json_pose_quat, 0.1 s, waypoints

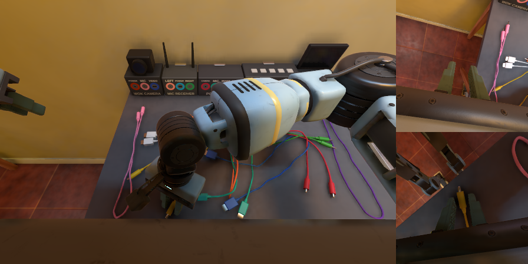R 266 62 17, -31 16 -94, 45 89 0, 24. L 418 348 186, 35 0 -94, 1 -100 0, 25. Base. Head 0 55. Camera 193 0 429, 57 0 -82, 0 -100 0
{"right": {"position": [0.266, 0.062, 0.017], "rotation": [0.169, -0.227, -0.958, -0.042], "gripper": 0.024}, "left": {"position": [0.418, 0.348, 0.186], "rotation": [0.002, 0.984, 0.005, 0.178], "gripper": 0.025}, "base": [0.000, 0.000, 0.000], "head": [0.001, 0.964]}

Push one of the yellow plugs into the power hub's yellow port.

{"right": {"position": [0.266, 0.062, 0.015], "rotation": [0.169, -0.228, -0.958, -0.042], "gripper": 0.000}, "left": {"position": [0.418, 0.348, 0.185]}, "head": [0.001, 0.963]}
